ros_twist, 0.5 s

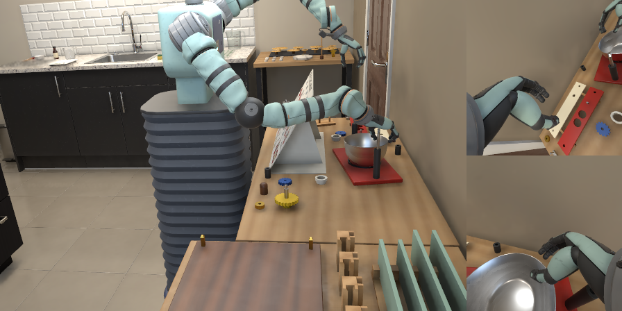R 612 -198 114, 13 50 -86, 97 -26 0, 32, tips 12 17 104, 20 61 106, 5 61 106. L 552 168 280, -1 2 -100, -95 32 1, 38, tips 12 -14 104, 20 -65 105, 5 -65 105. Base. Camera 353 -1566 605, -15 92 -36, 99 13 -7

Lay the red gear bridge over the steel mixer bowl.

right_twist: {linear: {x: 0.000, y: -0.001, z: -0.001}, angular: {x: 0.00, y: 0.00, z: 0.00}}
right_gripper: {position: 0.032}
right_thumb: {thumb_x: 0.000, thumb_y: 0.000, thumb_z: 0.000}
right_index: {index_x: 0.000, index_y: 0.000, index_z: 0.000}
right_middle: {middle_x: 0.000, middle_y: 0.000, middle_z: 0.000}
left_twist: {linear: {x: 0.038, y: -0.100, z: -0.071}, angular: {x: 0.01, y: -0.02, z: 0.11}}
left_gripper: {position: 0.038}
left_thumb: {thumb_x: 0.000, thumb_y: 0.000, thumb_z: 0.000}
left_index: {index_x: 0.000, index_y: 0.000, index_z: 0.000}
left_middle: {middle_x: 0.000, middle_y: 0.000, middle_z: 0.000}
cmd_vel: {linear: {x: 0.000, y: 0.000}, angular: {z: 0.000}}
